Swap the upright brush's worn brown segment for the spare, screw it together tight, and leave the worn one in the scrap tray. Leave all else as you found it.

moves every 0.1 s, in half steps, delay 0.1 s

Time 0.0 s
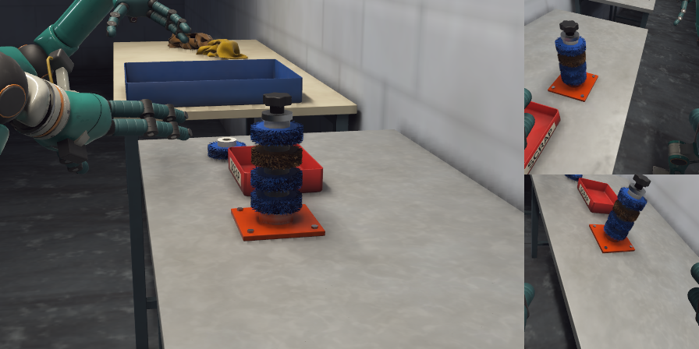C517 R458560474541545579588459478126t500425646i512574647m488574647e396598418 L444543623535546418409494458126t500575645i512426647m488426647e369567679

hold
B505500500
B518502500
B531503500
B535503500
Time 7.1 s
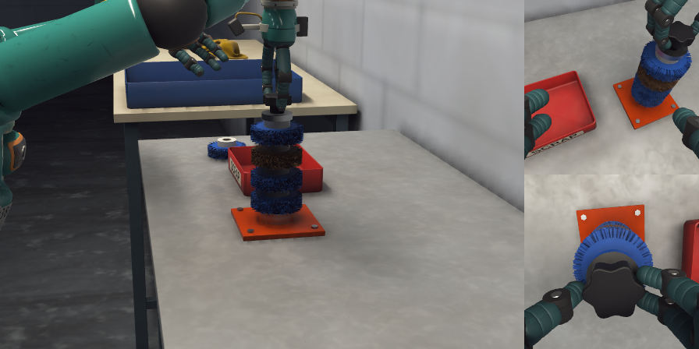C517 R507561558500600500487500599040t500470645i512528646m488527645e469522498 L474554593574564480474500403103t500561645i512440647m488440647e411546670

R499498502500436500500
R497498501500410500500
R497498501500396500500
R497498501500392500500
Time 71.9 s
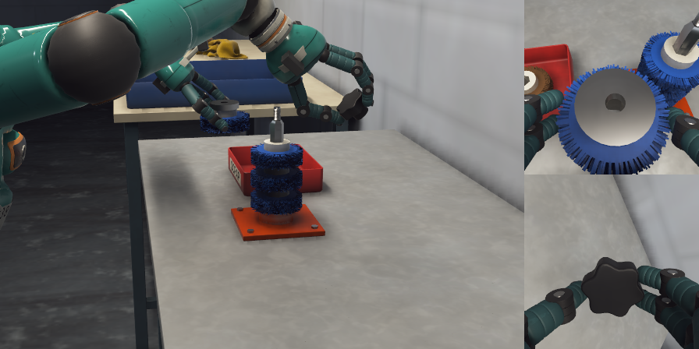C517 R532556518573567514568432471037t500472645i512528646m488526647e455530446 L481576581572569497496500400083t500552646i512453647m488452647e425545655

L542436461500518500500
L548456457500518500500
L554472450499516497500
L555484448499514497500
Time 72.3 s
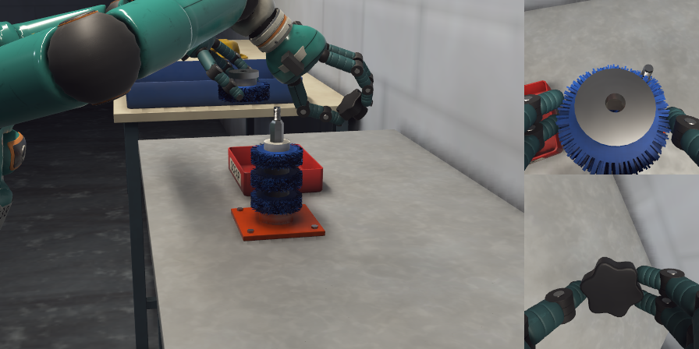C517 R532556518573567514568432471038t500472645i512527646m488525646e455530446 L491559571570570485480500402083t500552646i512453647m488452647e429539649

L549494453500512500500
L540500462500510500500
L527502475
L515500486499504497500
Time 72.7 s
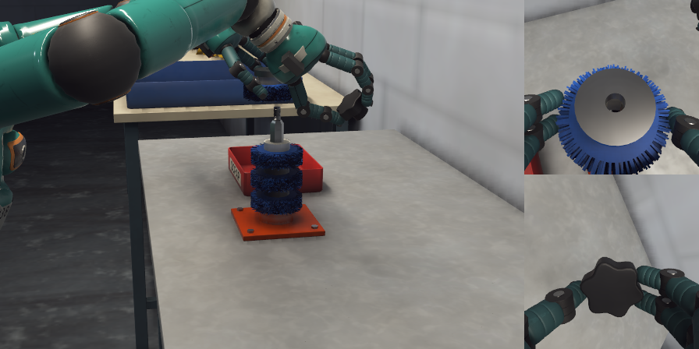C517 R532556518573567514568432471038t500472645i512527646m488525646e455530446 L501558561569570479471500404083t500552646i512453647m488452647e434539639

hold
L500498500
hold
hold
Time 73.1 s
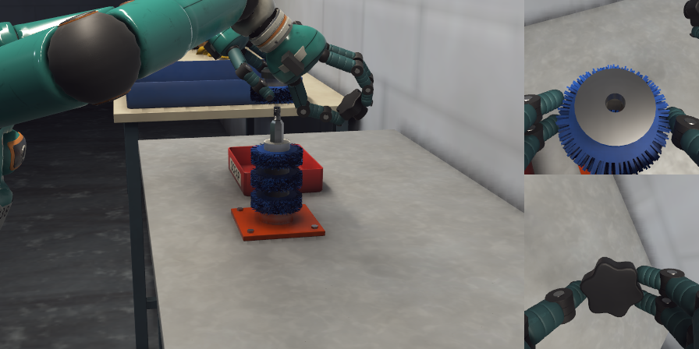C517 R532556518573567514568432471038t500472645i512527646m488525646e455530446 L504558559569569477469500405083t500552646i512453647m488452647e435540638

L499512502
L501526504
L501538504
L501542503
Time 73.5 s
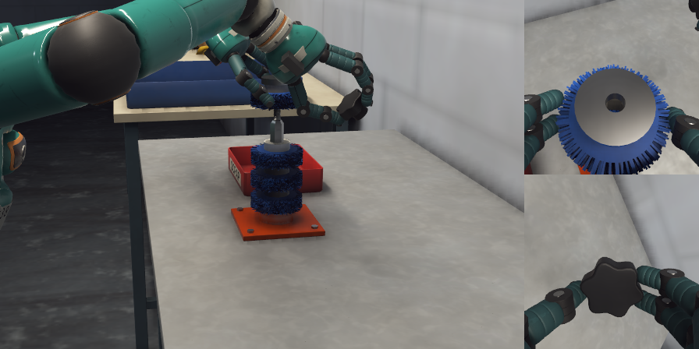C517 R532556518573567514568432471038t500472645i512527646m488525646e455530446 L504562559569569477469500405083t500552646i512453647m488452647e435541639

L500546500
L498546499
L498536499
L500526500
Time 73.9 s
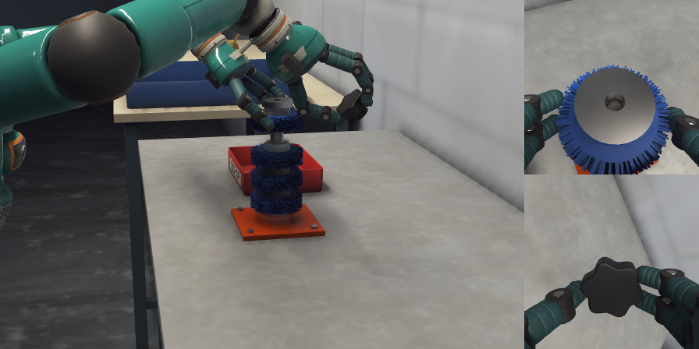C517 R532556518573567514568432471038t500472645i512527646m488525646e455530446 L504571559569569477469500405083t500552646i512453647m488452647e435547640

L500520500
L500518500
L500510500
hold
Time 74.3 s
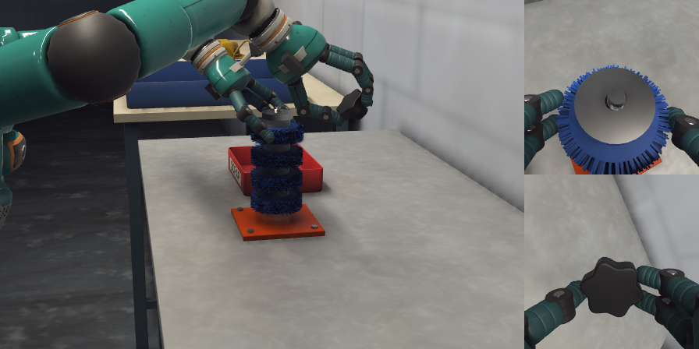C517 R532556518573567514568432471038t500472645i512527646m488525646e455530446 L504576559569569477469500405083t500552646i512453647m488452647e434550641

hold
R496498505497498503500 Lt500491500i500507500m500508500
R492496512495494509500 L500500500t500499500i500500501m500500501
R487492521489486513500 Lt500501500i500498500m500498500
R484490530486480518500 L500496500t500502500i500497500m500497500
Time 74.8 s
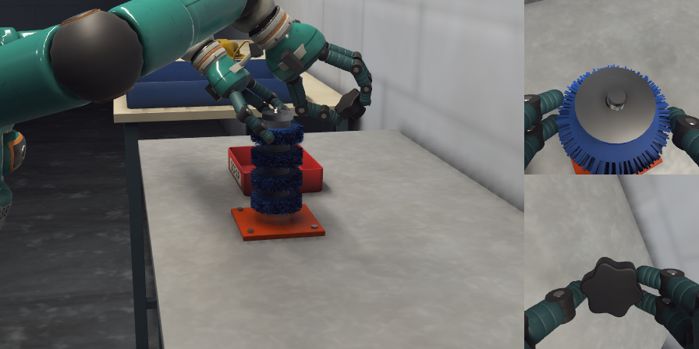C517 R531556519571569514570434474038t500472645i512527646m488525646e455529447 L504576559569569477469500405084t500553646i512452647m488451647e434550641

R480488536483476520500 L495484503t500504500i500497500m500497500
R478490537482476522500 L484470505t500507500i500492500m500493500
R478488537482476522500 L462454513t500508500i500490500m500491500
R478488537482474522500 L442444523t500505500
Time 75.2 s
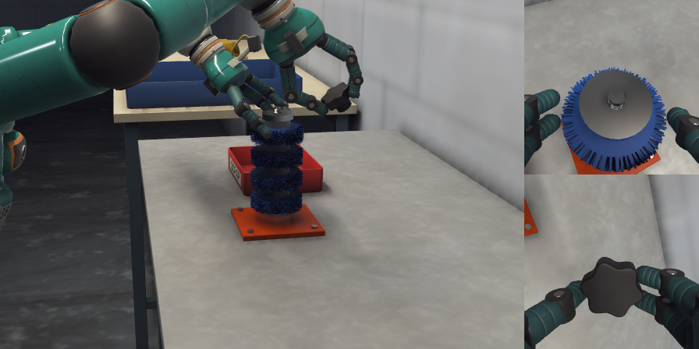C517 R527554527557581516582443493038t500472645i512527646m488525646e459527454 L502572560569569477469500405092t500557646i512448647m488447647e434548641

R479488537484474522500e516480549 L431444539t500502500
R479488537484474522500 L428452552501498498500e461468557
R480490536483474520500 L435464571499496496500t500499500e446472569
R479490537483474520500 L444470583499496496500e437486576
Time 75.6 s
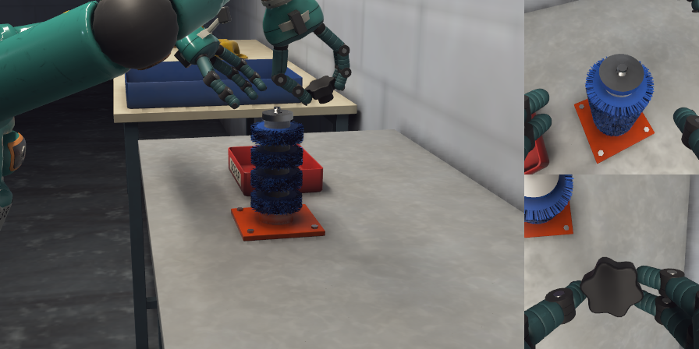C517 R522552535539591515589458516038t500472645i512527646m488525646e463523465 L488561568570568478470500405104t500562646i512440647m488440647e428541650

R476492541485474520500 L449478586499494497500
R476496543485474520500 L455484580499494497500
R472492548485474520500 L466484560499496496500
R469498551484474522500 L477492539
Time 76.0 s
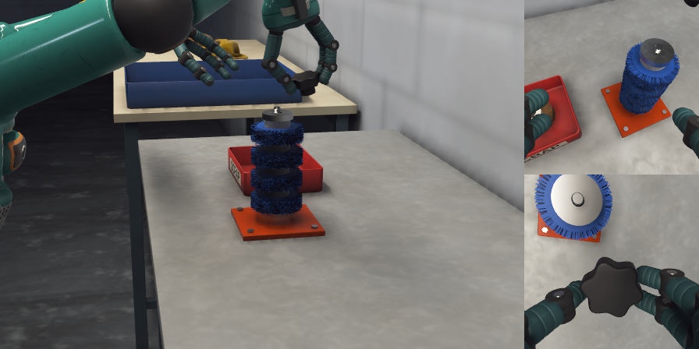C517 R516550543522597511589475538038t500472645i512527646m488525646e466520478 L477556586573565480473500404103t500561646i512440647m488440647e414539666

R470502553484476522500 L489496520500498500500
R471504551488478519500
R476512543491482516500 L500498500500500500500
R483522528492488510500
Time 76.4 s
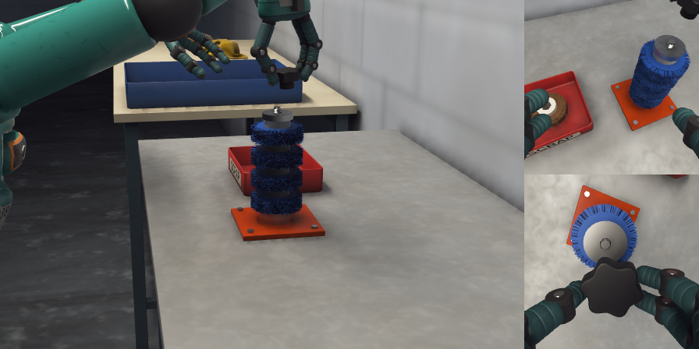C517 R509551554505600503583494555038t500472645i512527646m488525646e468519495 L474554591574565481475500403103t500561646i512440647m488440647e409539670

R491532514496494505500
R496534505
R500522500
hold
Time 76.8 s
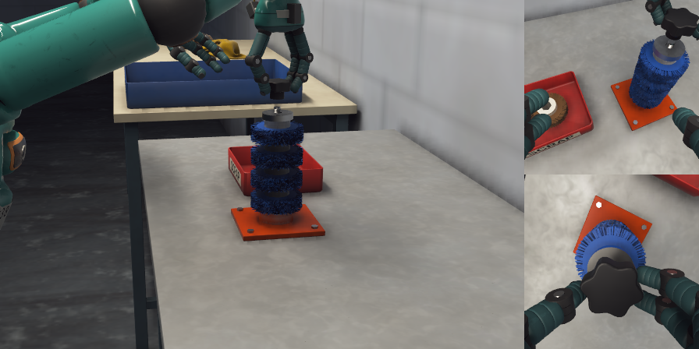C517 R507557559500600500580500560038t500472645i512527646m488525646e468522500 L474554591574565480474500403103t500561646i512440647m488440647e408539670

R500500500 L500500500
hold
hold
R501504496
R502508494
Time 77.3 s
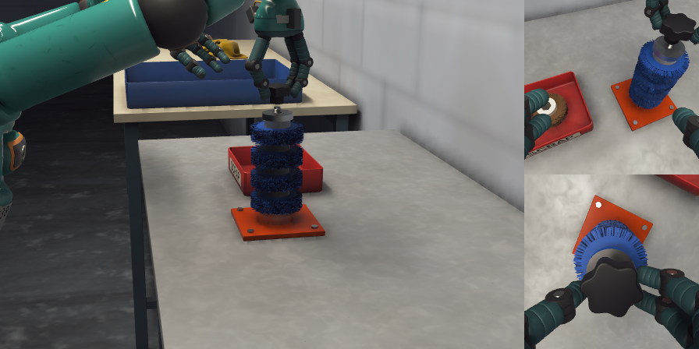C517 R507558558500600500580500560038t500472645i512527646m488525646e469522499 L474554591574565480474500403103t500561646i512440647m488440647e409539670

R499512496
R499512497500506500500
R498508499500544500500
R498504499500586500500
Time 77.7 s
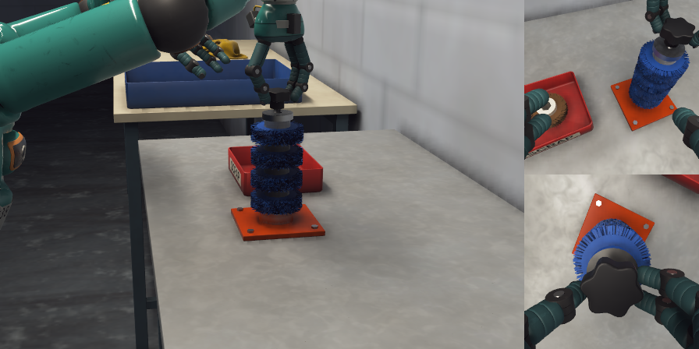C517 R507560558500600500581500559038t500472645i512527646m488525646e469524497 L474554591574565480474500403103t500561646i512440647m488440647e409539670

R497504501500606500500t500514496m500494499
R497504501500608500500
R497504503500610500500e497490501
R499504504500612500500
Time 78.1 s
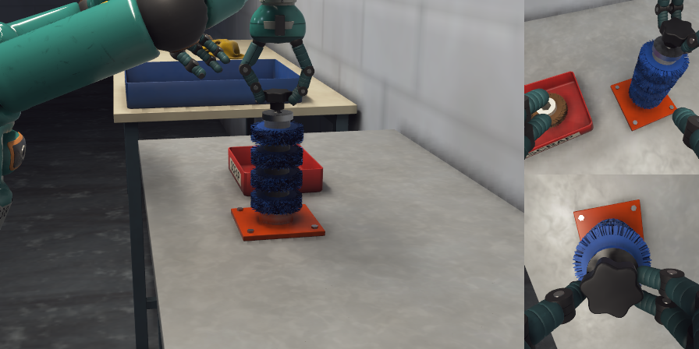C517 R506560558500600500600500494038t500472645i512527646m488525646e469523497 L474554591574565480474500403103t500561646i512440647m488440647e409539670

R501504504500610500500
R501504504500610500500
R503504505500612500500e494486504
R503504505500612500500
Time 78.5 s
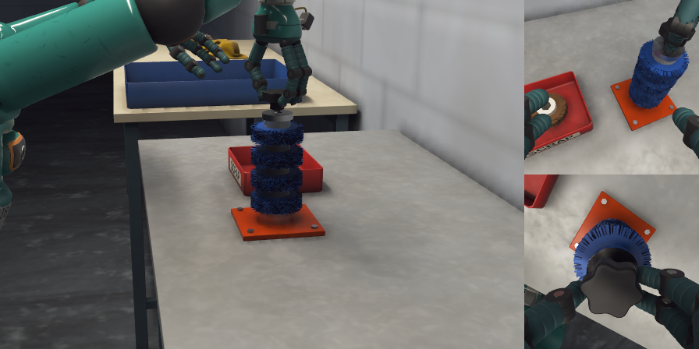C517 R506560558500600500564500423038t500472645i512527646m488525646e468521497 L474554591574564480474500403103t500561646i512440647m488440647e409539670

R504504506498612499500
R504504506498610499500
R507504504501610498500
R508504502501610498500
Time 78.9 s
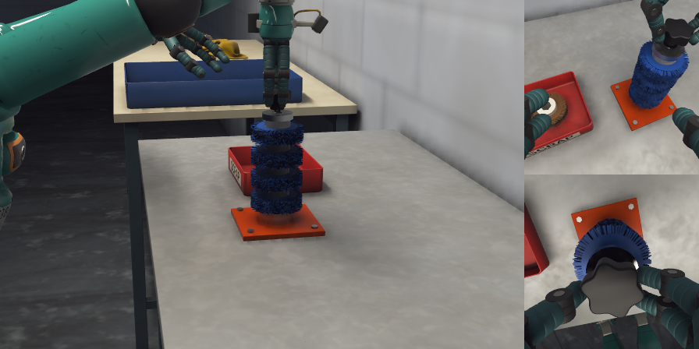C517 R506560559500600500488500401038t500472645i512528646m488526646e467518498 L474554591574564480474500403103t500561646i512440647m488440647e409539670

R508504502500610500500
R508502501498610499500
R508502501498610499500e492484506
R509502499499610497500
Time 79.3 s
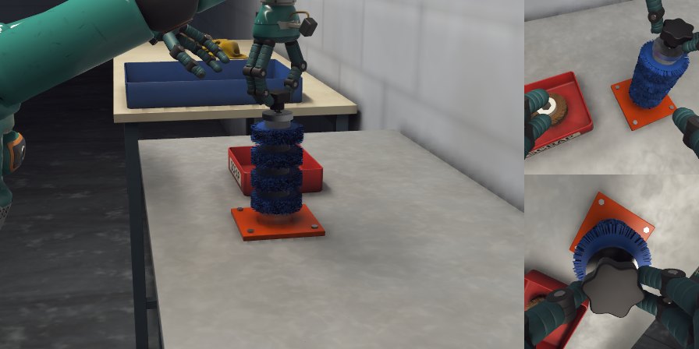C517 R506560559500600500420500440038t500473645i512528646m488526646e466517499 L474554591574564480474500403103t500561646i512440647m488440647e409539670

R507500498499612497500m500491498
R508500496498612499500
R506498496500610500500
R506498496499610497500
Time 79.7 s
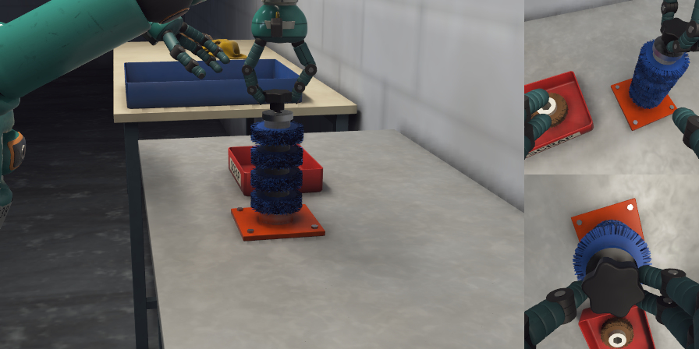C517 R507560559499600500401500517038t500473645i512528646m488526646e465514500 L474554591574565480474500403103t500561646i512440647m488440647e408539670

R504498495499612497500
R504496495499612497500
R502496494498612499500e489482503
R502496494498610499500
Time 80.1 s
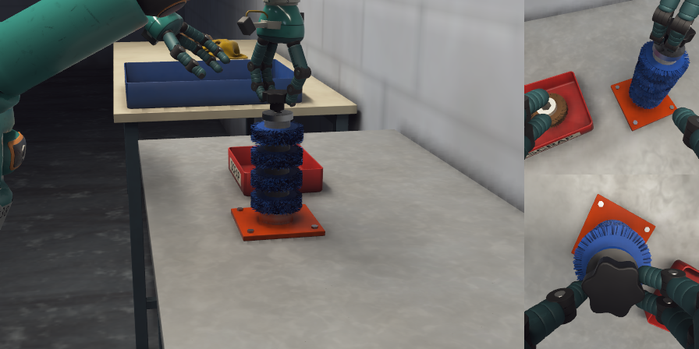C517 R507560559500600500444500583038t500473645i512528646m488526646e464512500 L474554591574565480474500403103t500561646i512440647m488440647e409539670

R502496494498610499500
R500496494499604497500
R499496496499566497500
hold
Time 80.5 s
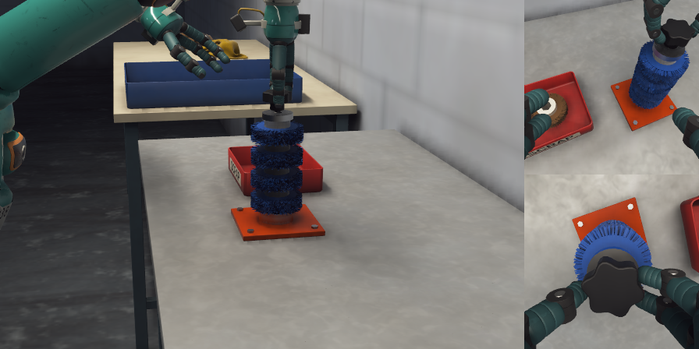C517 R507560558500600500519500598038t500473645i512528646m488526646e462509500 L474554591574564480474500403103t500561646i512440647m488440647e409539670

R501496498500504500500
hold
R500500500
hold
hold
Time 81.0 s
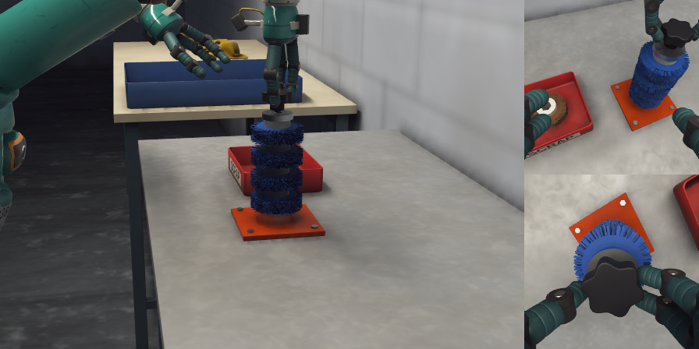C517 R507560558500600500531500595038t500473645i512528646m488526646e462508500 L474554591574565480474500403103t500561646i512440647m488440647e409539670

hold
R501496498500498500500t500511497i500488497m500493499
R501496498500496500500t500505499i500495499m500497500
R501496498498494499500t500499500i500501500m500501500
R501496498497488501500t500498500i500502500m500502500
R500498500499452502500t500497500i500503500m500503500
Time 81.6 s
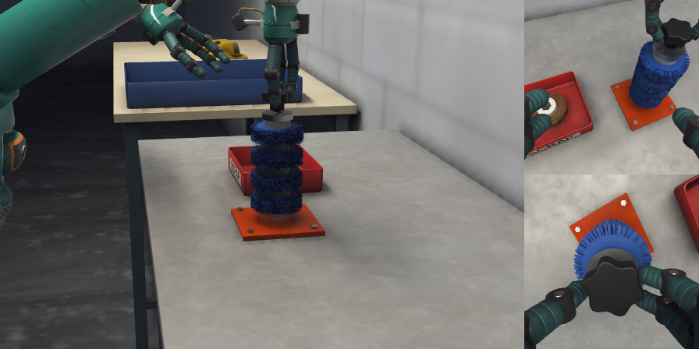C517 R507560558500600500528500596039t500472645i512529646m488527647e462508500 L474554591574565480474500403103t500561646i512440647m488440647e409539670

R500500500502414501500t500496500i500503500m500504500
R498500499502394501500t500494500i500505500m500507500
R498500499500388500500i500505500m500507499
R497500501500388500500t500496500m500506499
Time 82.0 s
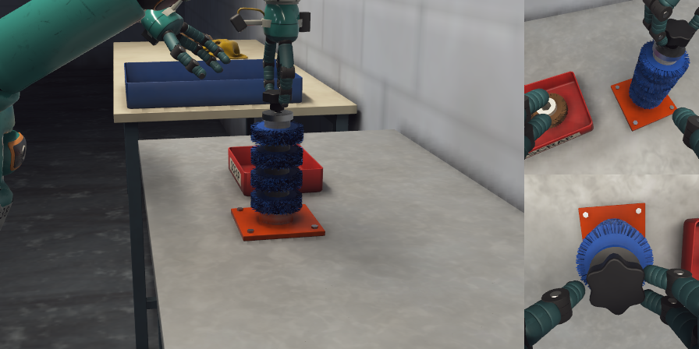C517 R508559558500600500476500597048t500468645i512534647m488532647e463510499 L474554591574565480474500403103t500561646i512440647m488440647e409539670

R499500502499390502500i500501500m500502499
R500500500499392502500i500499500
R500500500502392501500i500498500m500498500e503504497
R500502500502392501500
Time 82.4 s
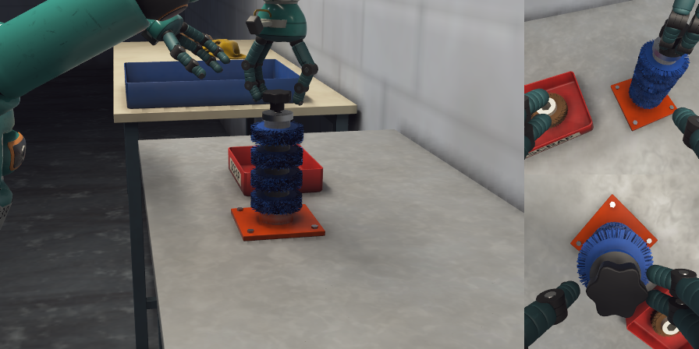C517 R507559558500600499413500549055t500464645i512537646m488536646e465513499 L474554591574565480474500403103t500561646i512440647m488440647e409539670

R499500502502390501500
R499502502500390500500
R500500500500390500500
R500500500500390500500
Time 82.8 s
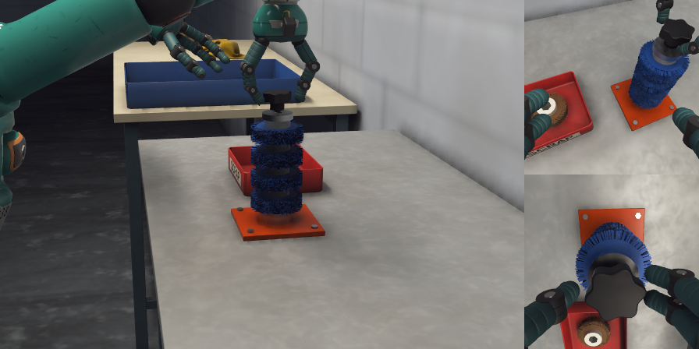C517 R507559558500600500404500471054t500464645i512535647m488535646e466515498 L474554591574565480474500403103t500561646i512440647m488440647e409539670

R500500500502390501500
R499500502501390503500
R500500500500390500500
R500502500500390500500e502504501
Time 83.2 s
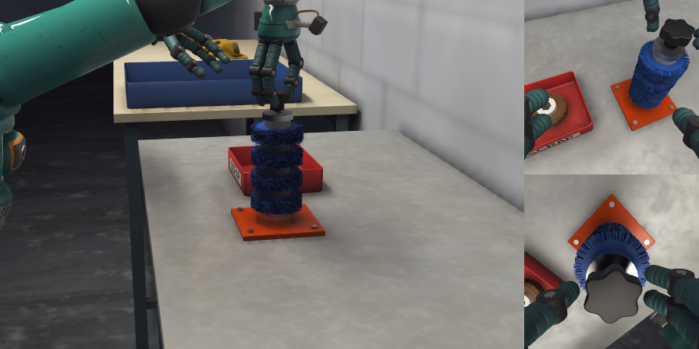C517 R507559558500600500455500411054t500464645i512535647m488535646e467518498 L474554591574565480474500403103t500561646i512440647m488440647e409539670

R500500500500392500500
R499498502502392501500
R499500502502390501500
R500502500500390500500
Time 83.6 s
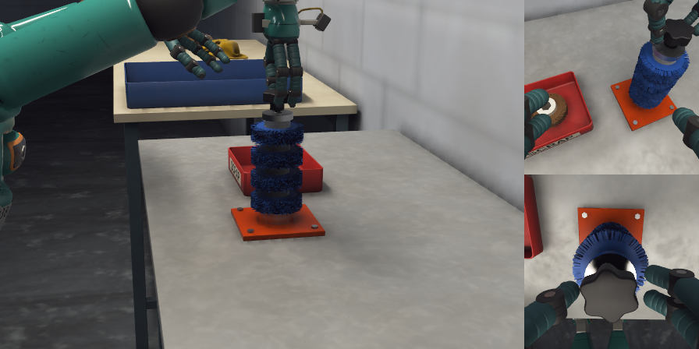C517 R507559558500600500533500405054t500464645i512535647m488535646e468520498 L474554591574565480474500403103t500561646i512440647m488440647e409539670

R500502500500390500500
R497500501500390500500
R500500500500392500500e500500500
R500500500499392502500
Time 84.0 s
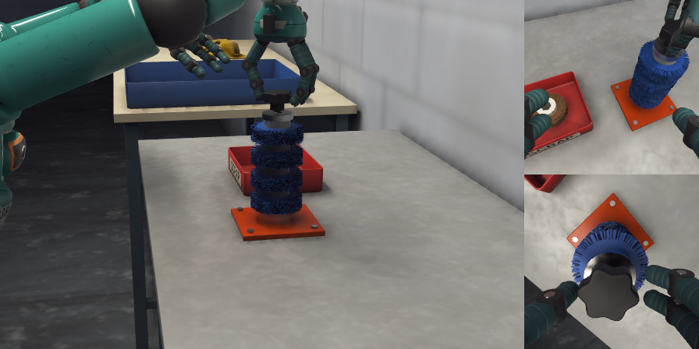C517 R507560558500600500591500459054t500464645i512535647m488535646e469522498 L474554591574565480474500403103t500561646i512440647m488440647e409539670

R500500500499392502500
R499502502500390500500
R499500502502398501500
R500500500500436500500
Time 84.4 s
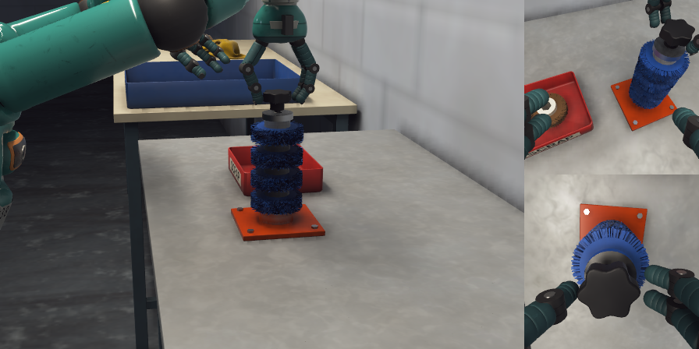C517 R507560558500600500593500538054t500464645i512535647m488535646e469523499 L474554591574565480474500403103t500561646i512440647m488440647e409539670

R500500500500476500500
hold
hold
Rt500504500i500496500m500496500
Rt500512500i500488500m500489500
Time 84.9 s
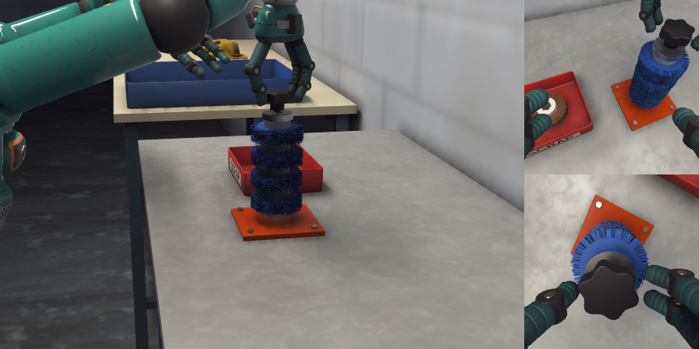C517 R507560559500600500578500562054t500464645i512535647m488535646e469524499 L474554591574565480474500403103t500561646i512440647m488440647e409539670

Rt500509500i500492500m500492500
Rt500503499i500498499m500498500
Rt500506498i500498499m500498499
Rt500512496i500494498m500494498
R500500500500508500500m500493498
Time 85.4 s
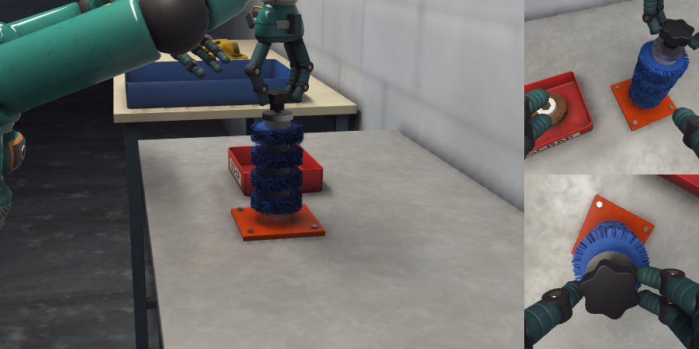C517 R507560558500600500579500562043t500469645i512528646m488529646e469524499 L474554591574565480474500403103t500561646i512440647m488440647e409539670

R500500500500544500500t500515496i500491498m500490498
R502500501500586500500
R501500503500606500500
R501500503500610500500
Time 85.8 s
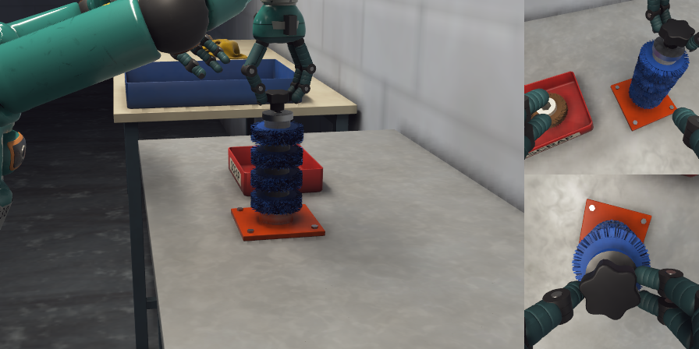C517 R507560558500600500594500534039t500470645i512526646m488527646e469524498 L474554591574565480474500403103t500561646i512440647m488440647e409539670

R501500503500612500500e494486498
R501500503501612498500
R501500503499612497500
R503500503500612500500
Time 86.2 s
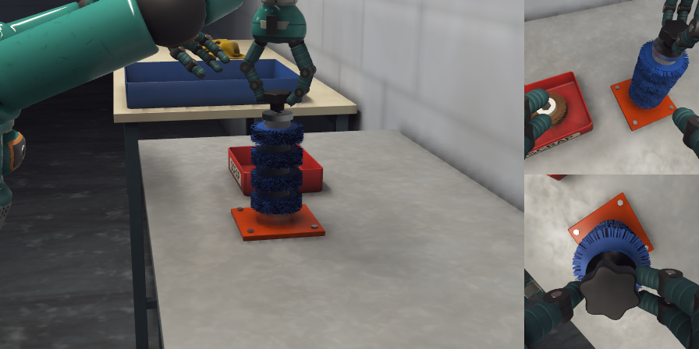C517 R506560558500600500590500456039t500470645i512526646m488527646e468521498 L474554591574564480474500403103t500561646i512440647m488440647e409539670

R503500503500612500500
R503500503501612498500
R504500501499612497500
R504500501500612500500
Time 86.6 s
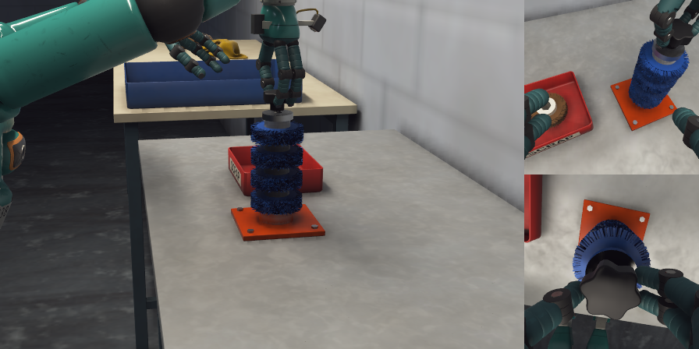C517 R506560558500600500530500405039t500471645i512526646m488527646e468520498 L474554591574564480474500403103t500561646i512440647m488440647e408539670

R506500502500610500500e493486502
R506500500501612498500
R504500499499614497500
R505502497498614499500
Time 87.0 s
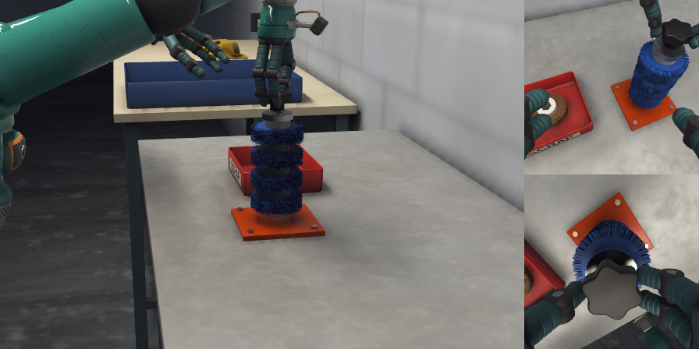C517 R506560559500600500452500412039t500472645i512527646m488528646e467518498 L474554591574564480474500403103t500561646i512440647m488440647e408539670

R505502497498612499500
R503502497501610498500
R503502497501612498500
R503502497498614499500e491484503
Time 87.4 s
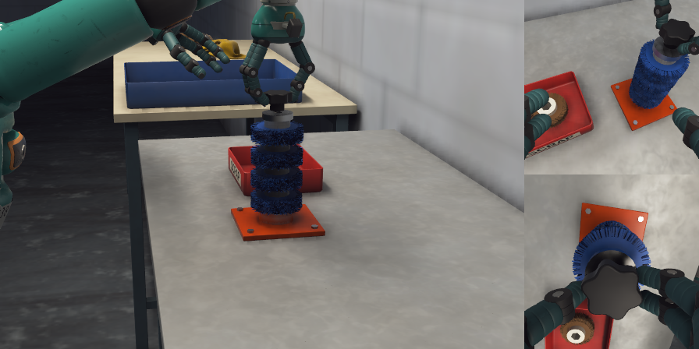C517 R506560559500600500403500475039t500472645i512527646m488528646e466516498 L474554591574564480474500403103t500561646i512440647m488440647e408539670

R503502497498612499500
R503502497498612499500
R501502496498612499500
R501502498498612499500
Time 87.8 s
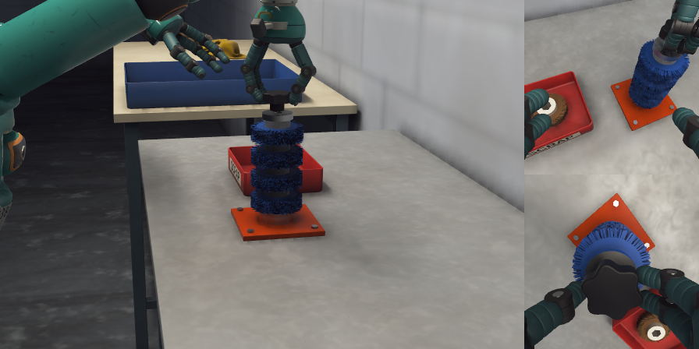C517 R507560559500600500416500554039t500472645i512527646m488528646e464513499 L474554591574564480474500403103t500561646i512440647m488440647e409539670

R501502498498612499500
R501502498498610499500
R501502498499612497500
R501502498499602497500e491482503
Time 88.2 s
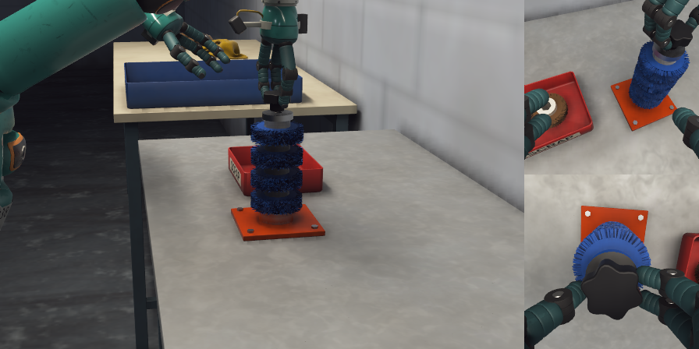C517 R507560559499600500482500598039t500472645i512527646m488528646e463511500 L474554591574564480474500403103t500561646i512440647m488440647e409539670

R500502500500564500500
R500502500500524500500
hold
hold
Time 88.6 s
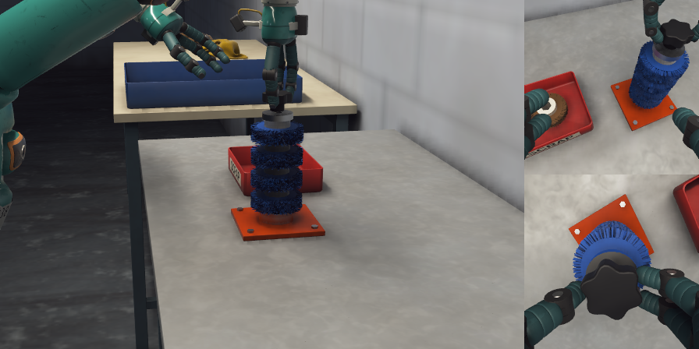C517 R507560558500600501531499595039t500471645i512527646m488528646e462508500 L474554591574565480474500403103t500561646i512440647m488440647e409539670

R500502500497496501500t500509498i500492498m500492498
R500502500499494502500t500503500i500497500m500497500
R500502500500494500500t500499500i500501500m500501500
R500502500500486500500t500498500i500502500m500502500
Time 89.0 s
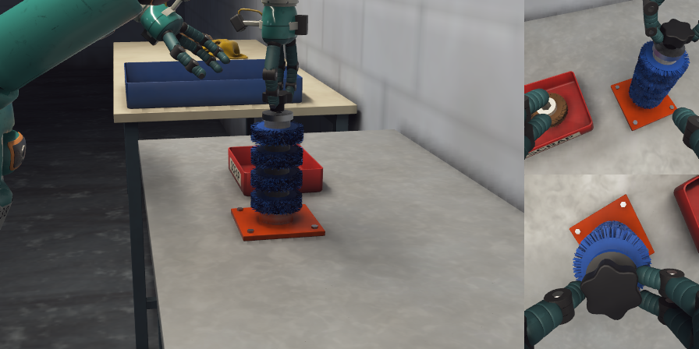C517 R507560559500600500529500596040t500471645i512527646m488528646e462508500 L474554591574565480474500403103t500561646i512440647m488440647e409539670

R500502500500450500500t500497500i500504500m500504500
R500502500500412500500t500496500i500504500m500504500
R500500500500394500500t500496500i500505500m500505500
R500498500499390502500i500505500
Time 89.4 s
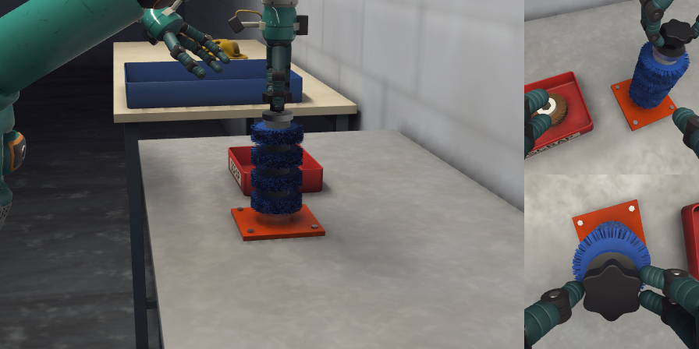C517 R507560559500600500495500600047t500468645i512531646m488531646e463510499 L474554591574565480474500403103t500561646i512440647m488440647e409539670

R500498500501390503500t500498500i500503500
R500500500502392501500e505508497
R500500500502390501500
R500500500500392500500 L500500500
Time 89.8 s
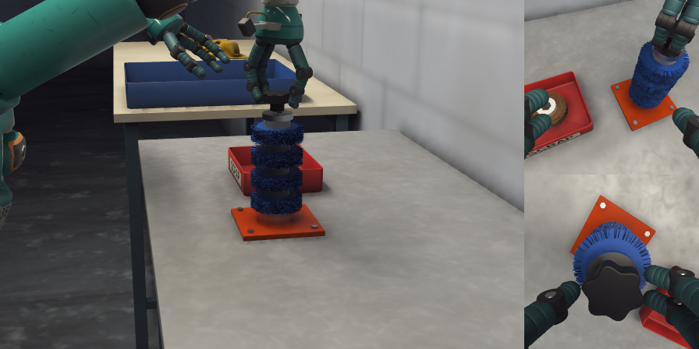C517 R507560558500600500424500565053t500465645i512535646m488534646e464513499 L474554591574565480474500403103t500561646i512440647m488440647e409539670

R502500501500392500500m500500501
R500500500500392500500
R500500500502392501500
R500500500502390501500
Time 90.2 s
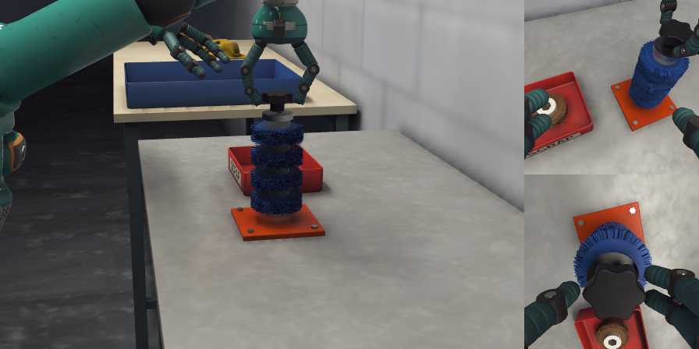C517 R507560558500600500400500491053t500465645i512535646m488535647e466515498 L474554591574564480474500403103t500561646i512440647m488440647e409539670

R500500500500390500500e504504501
R500500500500390500500
R499500502500390500500
R500500500499392502500
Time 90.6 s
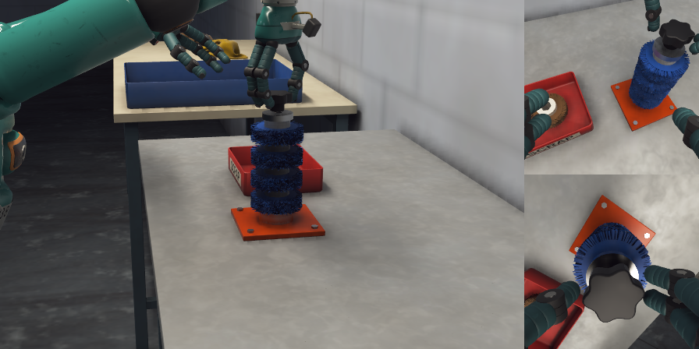C517 R507560558500600500438500421053t500465645i512535646m488535647e467517498 L474554591574564480474500403103t500561646i512440647m488440647e409539670

R500500500499390502500
R500500500502392501500
R500500500502392501500
R500500500500390500500e502504501
